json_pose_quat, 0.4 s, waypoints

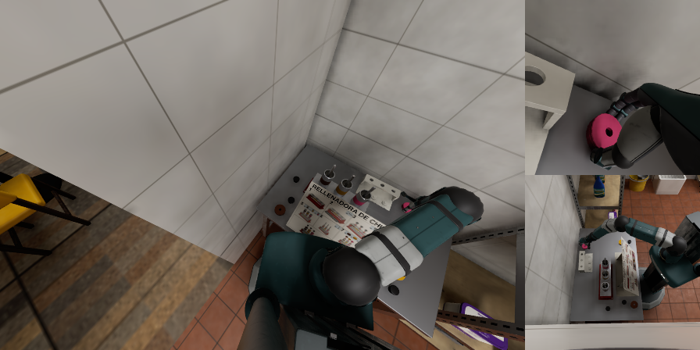R 521 -510 18, 0 0 -100, 66 -76 0, 53, tips 15 12 124, 24 80 125, 6 81 125. Base. Camera 5 189 931, 49 12 -86, 24 -97 0
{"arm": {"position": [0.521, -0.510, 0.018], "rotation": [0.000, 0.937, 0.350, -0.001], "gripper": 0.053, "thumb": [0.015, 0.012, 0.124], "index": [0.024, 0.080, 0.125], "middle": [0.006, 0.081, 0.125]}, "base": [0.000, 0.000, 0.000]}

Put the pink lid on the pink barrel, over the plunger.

{"arm": {"position": [0.519, -0.501, 0.073], "rotation": [0.001, 0.936, 0.352, 0.000], "gripper": 0.038, "thumb": [0.016, 0.029, 0.122], "index": [0.023, 0.070, 0.124], "middle": [0.006, 0.073, 0.124]}}
